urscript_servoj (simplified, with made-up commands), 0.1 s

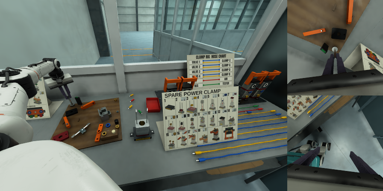R joints 141 76 -97 128 -52 114 -120, 260 -310 327, 0 0 -100, 0 -100 0, 128. L joints 89 80 -99 28 93 -75 -147, 295 845 99, 2 21 -98, -100 10 0, 12. Torso joints 376. Base. Head 36 36. Camera 141 51 541, 65 48 -59, 59 -81 0
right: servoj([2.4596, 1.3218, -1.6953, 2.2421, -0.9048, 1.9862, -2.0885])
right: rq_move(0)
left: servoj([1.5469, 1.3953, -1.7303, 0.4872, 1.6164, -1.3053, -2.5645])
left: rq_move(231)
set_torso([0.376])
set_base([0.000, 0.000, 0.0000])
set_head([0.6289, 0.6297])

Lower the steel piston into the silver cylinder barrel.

left: rq_move(255)
set_base([0.000, 0.000, 0.0003])
set_head([0.6294, 0.6308])
